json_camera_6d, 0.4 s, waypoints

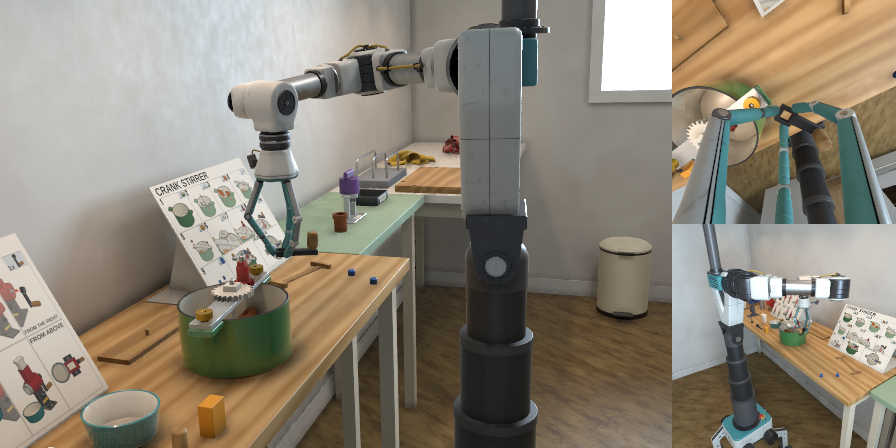R -110 52 1405, 3 97 25, 98 -7 17, 23, tips 0 -14 198, 17 10 199, -18 10 199. Base. Camera 542, -4 -97 -24
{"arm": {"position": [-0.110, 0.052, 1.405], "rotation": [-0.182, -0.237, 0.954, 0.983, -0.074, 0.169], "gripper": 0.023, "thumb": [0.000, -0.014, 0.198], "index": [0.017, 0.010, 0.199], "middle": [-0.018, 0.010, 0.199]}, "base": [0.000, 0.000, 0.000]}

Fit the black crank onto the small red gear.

{"arm": {"position": [-0.142, 0.021, 1.348], "rotation": [-0.680, -0.168, 0.714, 0.733, -0.187, 0.654], "gripper": 0.009, "thumb": [0.000, 0.000, 0.193], "index": [-0.010, -0.001, 0.189], "middle": [0.009, -0.003, 0.189]}, "base": [0.000, 0.000, 0.000]}
